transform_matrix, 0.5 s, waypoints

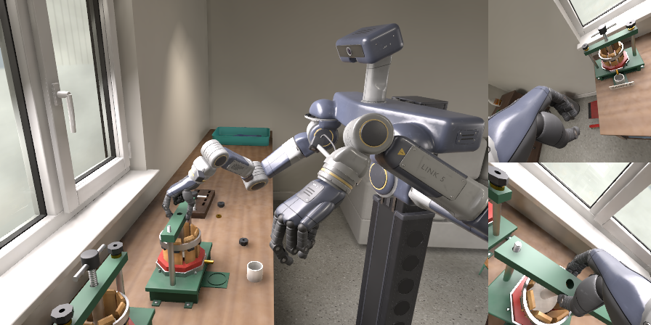R 591 -125 238, 1 2 -100, 96 -28 0, 34, tips 15 22 124, 23 71 125, 7 71 125, -10 43 56, -22 42 51. L 397 381 404, 0 0 -100, -98 -17 0, 16, tips 15 -31 125, 24 -63 125, 6 -63 125, -10 -41 66, -21 -39 60. Base. Camera 590 855 735, -20 -93 -31, -98 21 1
right matrix: 0.282 0.959 0.010 0.591 0.959 -0.282 0.018 -0.125 0.020 0.005 -1.000 0.238; gripper: 0.034; thumb: 0.015 0.022 0.124; index: 0.023 0.071 0.125; middle: 0.007 0.071 0.125; ring: -0.010 0.043 0.056; little: -0.022 0.042 0.051
left matrix: 0.173 -0.985 0.002 0.397 -0.985 -0.173 0.001 0.381 -0.001 -0.002 -1.000 0.404; gripper: 0.016; thumb: 0.015 -0.031 0.125; index: 0.024 -0.063 0.125; middle: 0.006 -0.063 0.125; ring: -0.010 -0.041 0.066; little: -0.021 -0.039 0.060
base: 0.000 0.000 0.000

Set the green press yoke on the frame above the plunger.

right matrix: 0.283 0.959 0.010 0.591 0.959 -0.283 0.018 -0.125 0.020 0.005 -1.000 0.236; gripper: 0.043; thumb: 0.016 0.017 0.125; index: 0.023 0.076 0.125; middle: 0.007 0.076 0.126; little: -0.021 0.042 0.051
left matrix: 0.173 -0.985 0.002 0.397 -0.985 -0.173 0.001 0.381 -0.001 -0.003 -1.000 0.404; gripper: 0.017; thumb: 0.015 -0.032 0.125; little: -0.021 -0.039 0.059
